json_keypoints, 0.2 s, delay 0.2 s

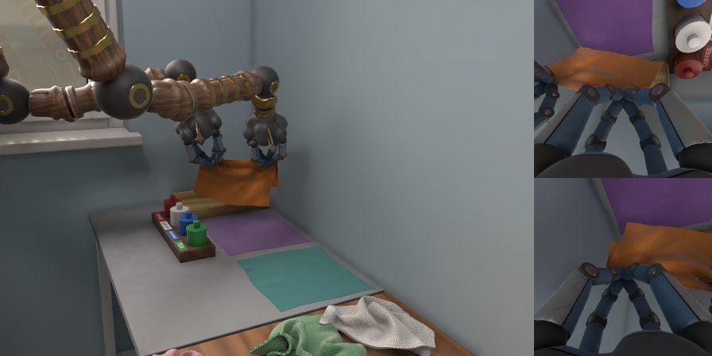R 834 -5 982, 36 34 -87, -30 92 23, 5, tips 0 -13 178, 11 -2 176, -1 12 177, -12 2 177. L 689 80 981, 42 13 -90, -87 -24 -44, 8, tips 0 15 177, 13 1 177, -1 -13 177, -13 0 177. Base. Camera -47 -1023 1341, 63 72 -30, 76 -65 3
{"right": {"points": [790.8, -45.4, 1085.8, 838.3, -16.8, 978.6, 830.6, 6.6, 984.4], "thumb": [0.0, -12.6, 177.5], "index": [10.6, -2.3, 176.3], "middle": [-0.8, 12.3, 177.0], "ring": [-12.1, 2.1, 176.9]}, "left": {"points": [639.5, 64.9, 1089.4, 677.0, 77.1, 975.2, 701.8, 83.8, 987.6], "thumb": [0.0, 15.2, 177.2], "index": [13.3, 0.7, 176.9], "middle": [-0.7, -12.9, 176.8], "ring": [-12.8, -0.3, 176.6]}, "base": [0.0, 0.0, 0.000]}

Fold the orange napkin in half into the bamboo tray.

{"right": {"points": [809.0, 1.1, 1083.8, 854.6, 40.3, 979.5, 846.0, 57.7, 984.2], "thumb": [0.0, -6.6, 174.5], "index": [2.6, -0.4, 172.4], "middle": [0.3, 2.3, 172.0], "ring": [-2.1, 0.0, 171.9]}, "left": {"points": [643.7, 90.9, 1087.9, 686.4, 109.0, 976.8, 702.7, 115.9, 986.0], "thumb": [0.0, 14.8, 176.9], "index": [9.7, -0.3, 175.0], "middle": [0.5, -10.4, 175.7], "ring": [-10.4, 0.0, 175.4]}, "base": [-0.1, 0.0, 0.000]}
